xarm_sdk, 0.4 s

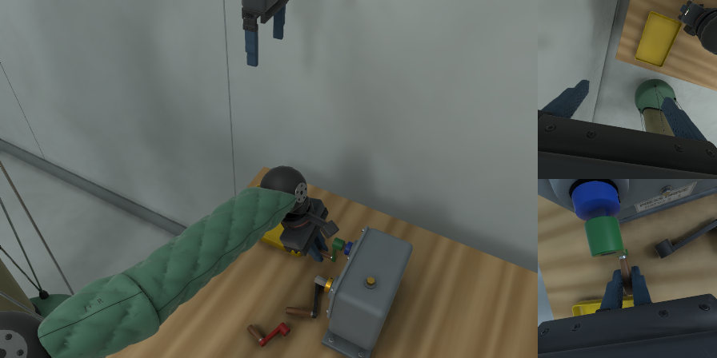R 786 339 35, 38 15 -91, -7 -98 -19, 14. L 573 513 385, 0 0 -100, 0 -100 0, 110. Camera 915 -226 821, -29 65 -71, 91 42 1
right.set_servo_cartesian([785.6, 339.1, 34.6, -168.2, -21.2, -8.2])
right.set_gripper_position(110)
left.set_servo_cartesian([573.4, 512.6, 385.4, 180.0, 0.1, 0.0])
left.set_gripper_position(850)

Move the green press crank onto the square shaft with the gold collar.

right.set_servo_cartesian([773.9, 340.4, 33.7, -168.6, -20.3, -8.1])
right.set_gripper_position(0)
left.set_servo_cartesian([573.4, 512.7, 385.6, 179.9, 0.1, -0.1])
